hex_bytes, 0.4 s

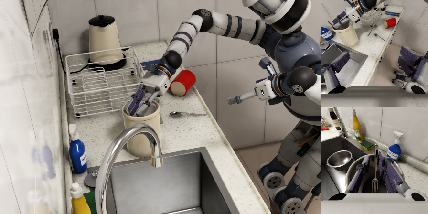R -131 777 1292, -54 36 -76, -82 0 57, 24. L 207 710 1234, -54 52 66, 78 3 62, 120. Camera 1724, -3 51 86, 100 7 0

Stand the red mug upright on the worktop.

84280C6F4800800800CCF800800800800800800000
